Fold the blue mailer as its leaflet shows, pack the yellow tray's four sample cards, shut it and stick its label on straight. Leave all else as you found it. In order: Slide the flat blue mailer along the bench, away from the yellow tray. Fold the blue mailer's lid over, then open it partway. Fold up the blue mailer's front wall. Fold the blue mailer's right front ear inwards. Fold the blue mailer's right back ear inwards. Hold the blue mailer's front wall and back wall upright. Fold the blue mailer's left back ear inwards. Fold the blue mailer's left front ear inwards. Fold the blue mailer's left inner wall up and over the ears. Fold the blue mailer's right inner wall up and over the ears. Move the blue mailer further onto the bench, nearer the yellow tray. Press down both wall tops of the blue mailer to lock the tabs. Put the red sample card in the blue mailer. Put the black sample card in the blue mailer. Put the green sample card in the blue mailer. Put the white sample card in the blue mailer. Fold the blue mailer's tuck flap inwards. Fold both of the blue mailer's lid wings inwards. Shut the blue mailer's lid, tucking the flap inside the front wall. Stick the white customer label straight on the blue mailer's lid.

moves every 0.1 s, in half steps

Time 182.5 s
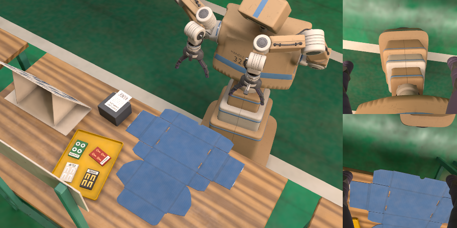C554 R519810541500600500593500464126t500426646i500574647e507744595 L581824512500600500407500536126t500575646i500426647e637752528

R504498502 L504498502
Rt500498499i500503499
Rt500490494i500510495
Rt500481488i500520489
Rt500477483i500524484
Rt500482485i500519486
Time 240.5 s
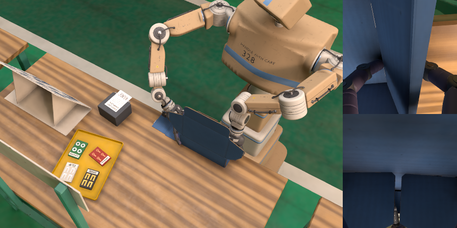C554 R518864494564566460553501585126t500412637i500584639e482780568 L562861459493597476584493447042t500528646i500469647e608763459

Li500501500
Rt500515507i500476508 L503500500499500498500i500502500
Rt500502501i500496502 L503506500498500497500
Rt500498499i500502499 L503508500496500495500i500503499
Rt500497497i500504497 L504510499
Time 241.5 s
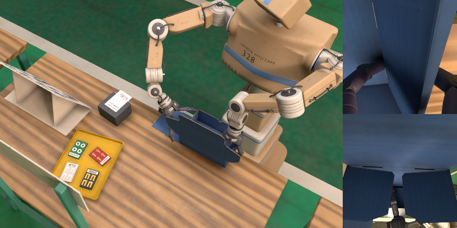C554 R513859498564566460553500585126t500400627i500602629e481777571 L561862460494597475584491447039t500528646i500472645e607764461

R461420528t500499499
R469420522 L509510498498498497500i500501503
R486456511
R497484502i500501499
hold
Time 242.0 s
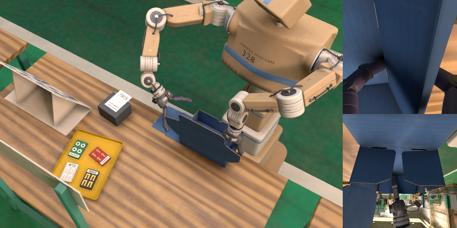C554 R507847501564566460553500585126t500399627i500601629e478768578 L561862460494597475584491447038t500528646i500473646e607764461

hold
R500482507505504496500t500509508i500489506
R497466515510510493500t500512510i500487508 Li500500503
R494466522511514489500t500512510i500487509 Li500499503
R492472526513516485500t500512509i500488508
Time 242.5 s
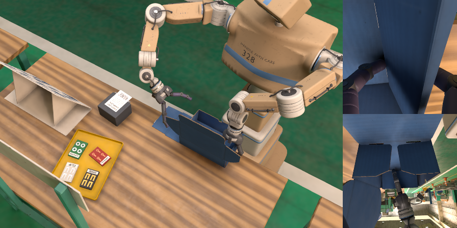C554 R505842505565564459560491580126t500411637i500588638e478766582 L561862460494597475584491447038t500528646i500473647e607764461

R495480529514518482500t500512508i500488508
R494486532516522478500t500512508i500487508
R494492535517524477500t500511505i500488505
R494494538518524474500t500509503i500488503 Li500498502
R493496540518526471500t500507501i500489501
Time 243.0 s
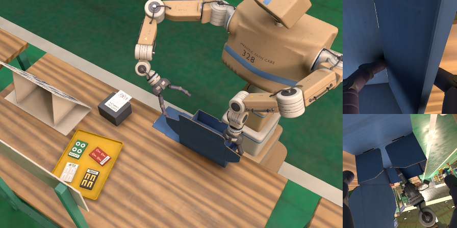C554 R503839514569556454570465562124t500429647i500569647e477768594 L561862460494597475584491447038t500528646i500473647e607764461

R494500545522532466500t500504500i500488500
R496506551532546453500t500505500i500488500
R497516555544558439500t500509500i500489500 Li500498502
R496524561550566434500t500509500i500488500
R498530560548564435500t500508499i500488500
